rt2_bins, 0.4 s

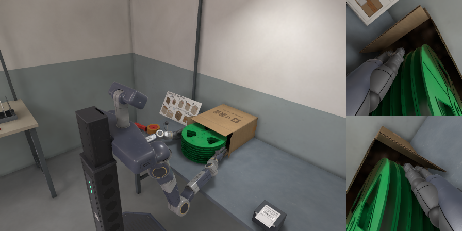R 651 -112 85, 41 91 -1, 88 -40 -23, 30, tips 56 104 74, 27 144 97, 4 154 102, -17 146 96, -41 125 82. L 648 111 85, 41 -91 -1, -89 -40 23, 30, tips 55 -104 74, 27 -144 97, 4 -153 102, -18 -145 97, -40 -123 85. Base. Camera -404 -834 996, 60 65 -46, 74 -67 2

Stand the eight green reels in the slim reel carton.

0 121 116 130 128 128 128 176 128 128 128 128 128 128 128 128 128 128 130 125 128 128 128 120 141 129 128 128 128 176 128 128 128 128 128 128 128 128 128 128 128 128 128 128 128 128 128 128
